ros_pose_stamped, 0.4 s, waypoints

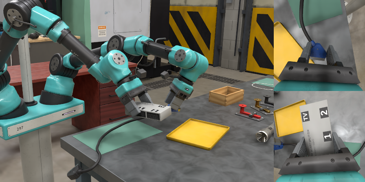R 795 -42 125, 63 9 -77, 6 -100 -7, 70. L 783 167 86, -32 -35 -88, -80 60 5, 46. Camera 1441 -842 487, -62 74 -28, 76 64 1
right_pose: {position: {x: 0.7952, y: -0.0424, z: 0.1246}, orientation: {x: -0.941, y: -0.018, z: -0.335, w: 0.041}}
right_gripper: {position: 0.0697}
left_pose: {position: {x: 0.7831, y: 0.1665, z: 0.0859}, orientation: {x: 0.437, y: -0.866, z: 0.086, w: 0.228}}
left_gripper: {position: 0.0457}

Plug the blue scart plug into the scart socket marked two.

right_pose: {position: {x: 0.7526, y: -0.0010, z: 0.1187}, orientation: {x: -0.941, y: -0.106, z: -0.320, w: -0.004}}
right_gripper: {position: 0.0597}
left_pose: {position: {x: 0.8108, y: 0.1586, z: 0.0803}, orientation: {x: 0.573, y: -0.777, z: 0.144, w: 0.218}}
left_gripper: {position: 0.0364}
